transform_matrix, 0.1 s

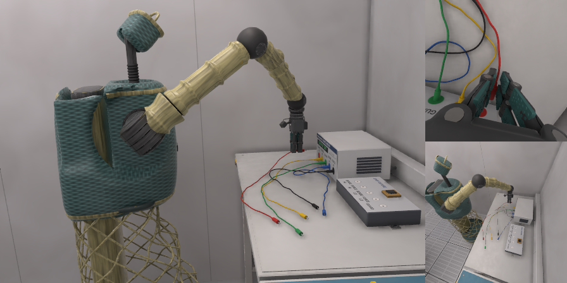R 773 126 936, -1 0 -100, 12 99 0, 11. Base. Camera 110 -1640 1441, 14 96 -24, 99 -16 -5
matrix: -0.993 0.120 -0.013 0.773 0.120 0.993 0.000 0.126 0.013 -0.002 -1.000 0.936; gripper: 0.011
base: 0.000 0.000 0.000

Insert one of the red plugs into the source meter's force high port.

matrix: -0.988 0.156 -0.005 0.798 0.157 0.988 -0.003 0.119 0.005 -0.003 -1.000 0.920; gripper: 0.000
